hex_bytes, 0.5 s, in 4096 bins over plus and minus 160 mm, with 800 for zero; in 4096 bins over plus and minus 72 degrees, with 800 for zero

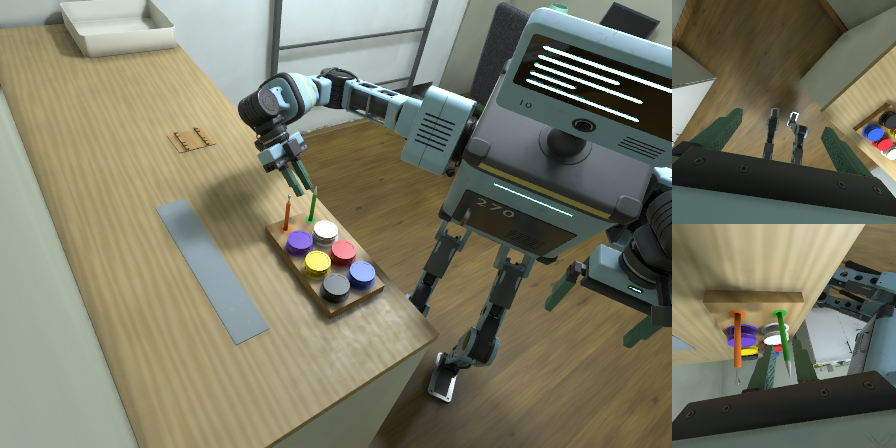R 31 685 804, 58 71 -40, 57 1 82, 24. L 477 510 373, 0 100 0, -90 0 44, 110. Base. Camera 791, 11 70 71, 99 -16 0

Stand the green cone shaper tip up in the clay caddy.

73E8094C97FA8007F669F800800800800800800000800800800
